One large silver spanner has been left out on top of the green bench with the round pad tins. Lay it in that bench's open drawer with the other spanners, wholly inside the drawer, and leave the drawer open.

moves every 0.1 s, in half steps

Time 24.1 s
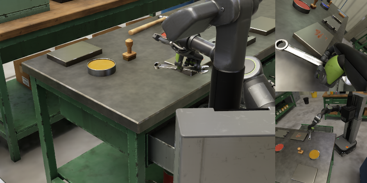C528 R544659586488599510564500577007t518534598i522563597m507550562r488548556l474545552e576622494

R499488498
Rt502509495i501494498
Rl500501499
hold
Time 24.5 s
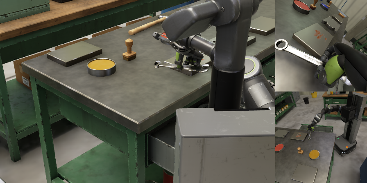C528 R544658586488599510564500577006t518534598i522563597m507550562r488548555l474545551e575622494

hold
hold
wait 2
R500498496
Rt502510494i500496498m500500499
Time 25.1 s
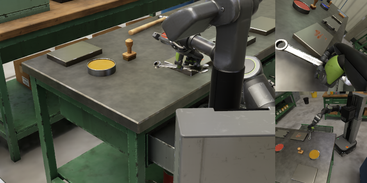C528 R544658586488599510564500577006t518534598i522563597m507550562r488548555l474546551e576621494

hold
R499496498
hold
R503498492
R512498482500496500500
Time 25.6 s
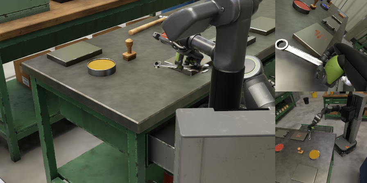C528 R544658585488599510564500577006t518534598i521563597m507550561r488548555l474546551e576621494

R529496465501492502500
R545494446503490503500
R556496430503488503500
R565496419501484504500
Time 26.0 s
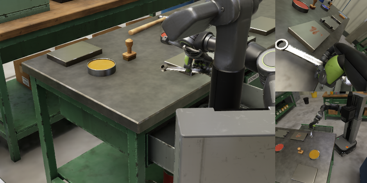C528 R552658576486598511559499581006t518534598i521563597m507550561r488548555l474546551e597615491

R568496415502482506500
R569496413502482506500
R568498411500484504500t503510493
R569500413500482504500
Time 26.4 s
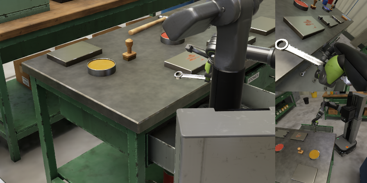C528 R564658562482598511550499586006t518534598i521563597m507550561r488548555l474546551e621614478

R566510416501482504500
R557538428501482504500
R543566444500484504500
R524592469499490503500
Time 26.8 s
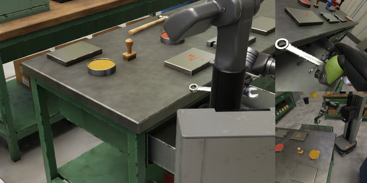C528 R578665545477597510538500592006t519534598i521563597m507550561r488548555l474546551e638623463

R510604487
R500610496
R496608501e497530519
R490604508
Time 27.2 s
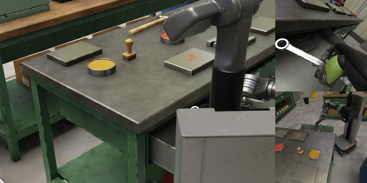C528 R579684544476597509537500593006t519534598i521563597m507550561r488548555l474546551e639629463

R482604516
R470598527
R462592534
R459582538
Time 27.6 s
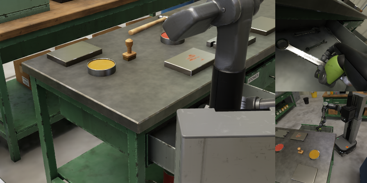C528 R574707548476597509537501593006t519534598i521563597m507550561r488548555l474546551e632633474

R466574533
R475562525e465532537
R484550515
R492532507
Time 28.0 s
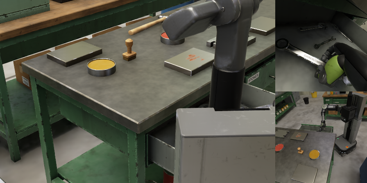C528 R569721553476597509537501593006t519534598i521563597m507550561r488548555l474546551e625638483

R496516501
hold
R499500498
hold
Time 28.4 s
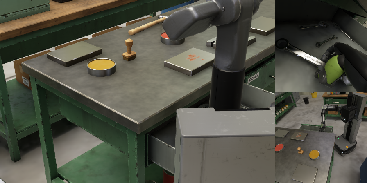C528 R569724554476597509537500593006t519534598i521563597m507550561r488548555l474546551e624640484

hold
hold
hold
R498496501
hold
hold
R497496499
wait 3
R499500498
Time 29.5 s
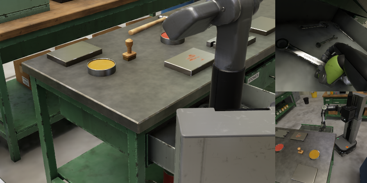C528 R568724554476597509537500593006t519534598i521563597m507550561r488548555l474546551e624640484

R499504498
R497508499
R498510501
R500510500
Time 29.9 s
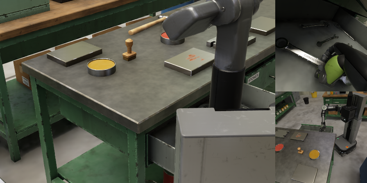C528 R568725554476597509537500593006t519534598i521563597m507550561r488548555l474546551e623640484

R499510498
R499512496
R499514498
R499494498500500500500
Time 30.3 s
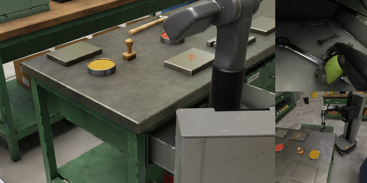C528 R568727554476597509537500593006t520536596i521566598m507550561r488548555l474546551e622641485

hold
hold
hold
R497498499
hold
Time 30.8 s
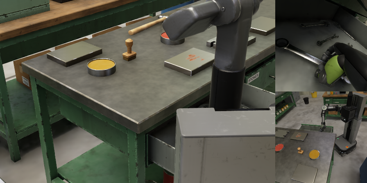C528 R568726554476597510537500593006t519535596i521566598m507550561r488548555l474546551e623641484

Rt501504498i501496499
R499498498t499500500i500499500
Rt500499500i500501500
Rt500498500i499502500
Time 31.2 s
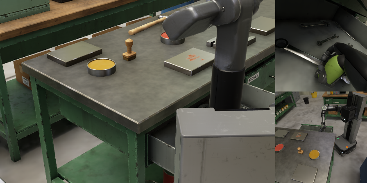C528 R568726554476597510537500593008t519534597i521567598m507550561r488548555l474546551e623641484

Rt500497501i499503500
Rt500495500i499505500m500500502r500500501l500500501
Rt500492500i499508500m500500505l500499503
Ri499507499m500499506r500499505l501498504
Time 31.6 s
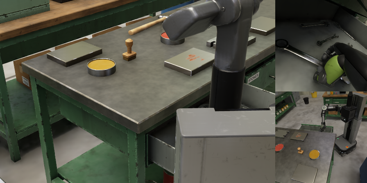C528 R568726554476597510537500593017t519528597i520573598m507550564r488548556l474545552e623641484

Rm500499506r500499503l500499503
Rm500500505r500498504l500498503
R497494499r500499503
R497486499r500499503l500499502
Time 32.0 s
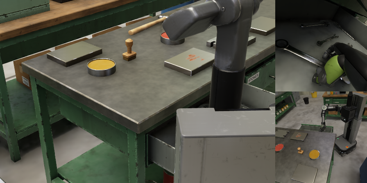C528 R568726554476597510537500593021t519526597i520576598m507549570r488546561l474543556e623641484

R499468498r500501503l500501502
R504448494m500500501
R514430486
R529418469
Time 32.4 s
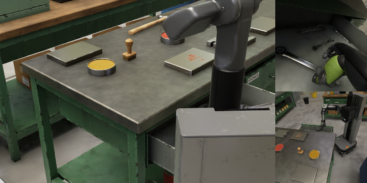C528 R570715552476597510537500593021t519526597i520576598m507549571r488547563l474544558e626636481

R538410459
R541404456e555478427
R533398463e547488430
R522392474
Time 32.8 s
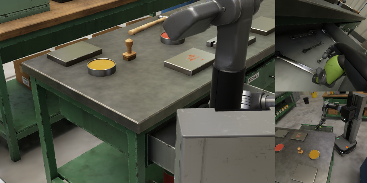C528 R578695545476596510537500593021t519526597i520576598m507550571r488547564l474544558e637631468

R512388487
R504384494
R499388498
R497398499
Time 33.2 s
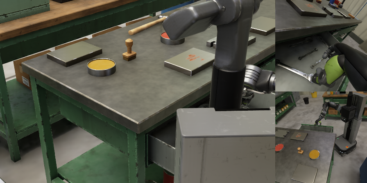C528 R579673543476597510537500593021t519526597i520576598m507550571r488547564l474544558e640626462

R497420499
R498446501
R498468501
hold
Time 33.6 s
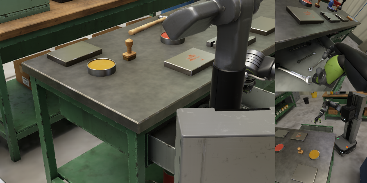C528 R579664543476597510537500593021t519526597i520576598m507550571r488547564l474544558e639623461

hold
hold
hold
hold
